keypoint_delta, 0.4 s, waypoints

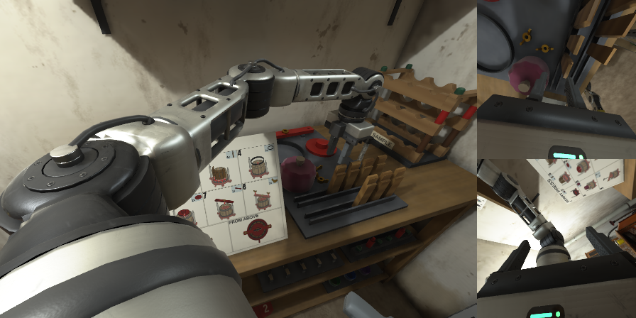R 75 250 33, -73 -11 68, -41 86 -30, 110. L 290 354 474, 0 100 0, 38 0 -93, 36. Base. Head 57 38. Camera 524, 0 61 79, 100 0 0

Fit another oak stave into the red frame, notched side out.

R500500500 L524500485497500498507500502 B500500500 E500500
